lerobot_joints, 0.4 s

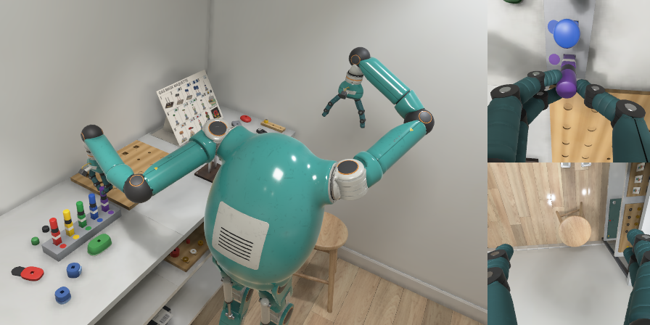R joints 115 51 -51 99 119 -115 -6, 361 -89 1233, 0 0 -100, 0 100 0, 126, tips 0 -75 146, 12 74 147, -12 74 147. L joints -61 19 81 103 -102 104 22, -224 597 918, 3 -5 -100, -2 100 -5, 13, tips 0 16 145, 12 -15 146, -12 -13 146. Torso joints 475. Base. Camera -1047 -434 1896, 74 39 -55, 52 -85 9
{"right_j1.pos": 115.3, "right_j2.pos": 51.3, "right_j3.pos": -51.5, "right_j4.pos": 98.9, "right_j5.pos": 118.8, "right_j6.pos": -115.4, "right_j7.pos": -5.7, "right_grip.pos": 100, "right_thumb_x.pos": 0.0, "right_thumb_y.pos": -74.9, "right_thumb_z.pos": 145.6, "right_index_x.pos": 11.5, "right_index_y.pos": 73.6, "right_index_z.pos": 146.7, "right_middle_x.pos": -11.5, "right_middle_y.pos": 73.6, "right_middle_z.pos": 146.7, "left_j1.pos": -61.2, "left_j2.pos": 18.9, "left_j3.pos": 81.1, "left_j4.pos": 102.6, "left_j5.pos": -102.1, "left_j6.pos": 104.4, "left_j7.pos": 21.8, "left_grip.pos": 10, "left_thumb_x.pos": 0.0, "left_thumb_y.pos": 15.7, "left_thumb_z.pos": 145.4, "left_index_x.pos": 11.5, "left_index_y.pos": -15.5, "left_index_z.pos": 145.8, "left_middle_x.pos": -11.5, "left_middle_y.pos": -13.2, "left_middle_z.pos": 146.4, "t1.pos": 474.7, "forward.pos": 0.0, "left.pos": 0.0, "turn_left.pos": 0.0}

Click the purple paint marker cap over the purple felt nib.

{"right_j1.pos": 115.3, "right_j2.pos": 51.3, "right_j3.pos": -51.5, "right_j4.pos": 99.0, "right_j5.pos": 118.8, "right_j6.pos": -115.4, "right_j7.pos": -5.7, "right_grip.pos": 100, "right_thumb_x.pos": 0.0, "right_thumb_y.pos": -74.9, "right_thumb_z.pos": 145.6, "right_index_x.pos": 11.5, "right_index_y.pos": 73.6, "right_index_z.pos": 146.8, "right_middle_x.pos": -11.5, "right_middle_y.pos": 73.6, "right_middle_z.pos": 146.8, "left_j1.pos": -61.9, "left_j2.pos": 19.2, "left_j3.pos": 81.8, "left_j4.pos": 102.7, "left_j5.pos": -101.2, "left_j6.pos": 104.9, "left_j7.pos": 22.1, "left_grip.pos": 21, "left_thumb_x.pos": 0.0, "left_thumb_y.pos": 25.7, "left_thumb_z.pos": 145.6, "left_index_x.pos": 11.5, "left_index_y.pos": -26.0, "left_index_z.pos": 146.1, "left_middle_x.pos": -11.5, "left_middle_y.pos": -24.3, "left_middle_z.pos": 146.7, "t1.pos": 474.8, "forward.pos": 0.1, "left.pos": 0.0, "turn_left.pos": 0.0}
